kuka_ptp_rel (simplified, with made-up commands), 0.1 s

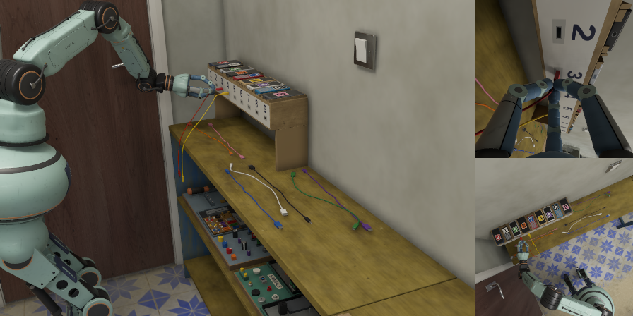R joints -35 57 83 67 -65 -6, 667 250 937, 91 -36 -22, 1 -51 86, 2, tips 0 -10 147, 7 4 146, -8 5 146. Torso joints 277. Base. Camera -78 -1633 1460, 38 85 -37, 90 -42 -5

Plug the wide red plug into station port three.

PTP_REL {A1 -0.14, A2 -0.18, A3 0.26, A4 0.07, A5 -0.12, A6 0.06}
GRIP(25.4)
SET_middle({middle_x -2.0, middle_y 1.1, middle_z 0.0})
